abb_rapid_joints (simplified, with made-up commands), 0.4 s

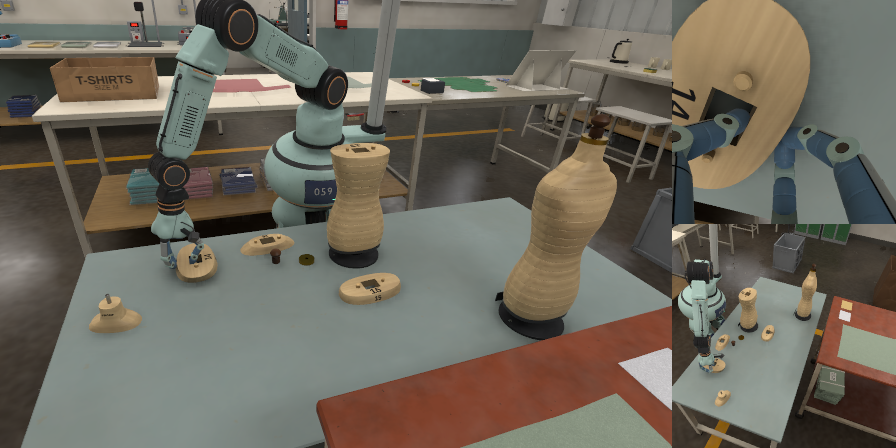R joints 58 52 100 12 18 18, 232 -460 23, 1 -10 -99, 4 -99 10, 19, tips 0 -40 146, 5 3 145, -5 3 146. Torso joints 275. Base. Camera 1167 -352 635, -82 28 -49, 31 95 3
MoveAbsJ [58.1,52.3,100.3,12.4,18.5,18.2], v10, fine, tool0;
g_MoveTo 18.6;
Set_thumb [0.0,-39.8,146.0];
Set_index [5.4,3.5,145.4];
Set_middle [-4.7,3.4,145.7];
Set_torso [275.2];
Set_base [0.0,0.0,0.0];

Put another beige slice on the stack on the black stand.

MoveAbsJ [56.1,42.8,105.5,11.0,22.6,16.3], v200, fine, tool0;
g_MoveTo 25.9;
Set_thumb [0.0,-17.8,139.3];
Set_index [-20.3,-11.2,124.3];
Set_middle [20.2,-11.4,124.5];
Set_base [0.0,-0.2,0.0];
